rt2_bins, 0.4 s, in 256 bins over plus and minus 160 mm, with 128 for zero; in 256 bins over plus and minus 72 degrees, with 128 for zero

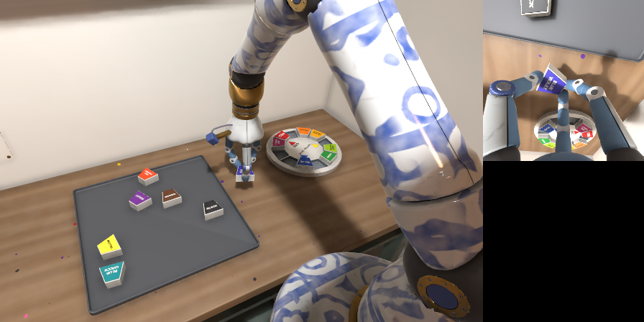R 542 16 871, 0 0 -100, 94 -34 0, 28, tips 0 -43 147, 10 6 149, -10 6 149. Base. Camera -7 309 1385, 69 -36 -63, -45 -89 3

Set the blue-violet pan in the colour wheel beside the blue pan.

0 140 47 128 128 128 82 231 128 128 128 128 128 128 128 128 128 128 128 128
